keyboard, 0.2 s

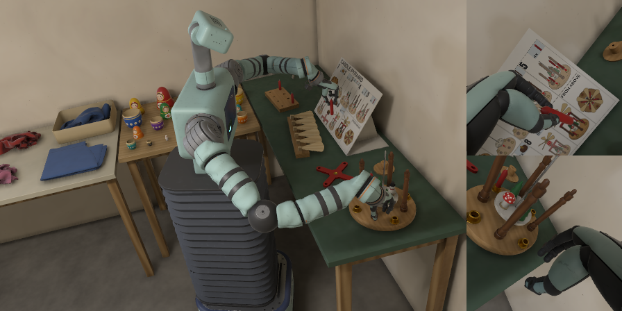R 312 955 953, -1 100 0, 82 0 57, 35, tips 12 15 104, 18 63 106, 4 63 105. L 278 875 1549, 5 100 1, -100 5 -1, 4, tips 13 -27 105, 13 -48 106, 5 -38 53. Base. Camera 1897, -9 57 82, 99 16 0

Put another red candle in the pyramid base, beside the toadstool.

R> x1 L> r10 s48 e4 x4
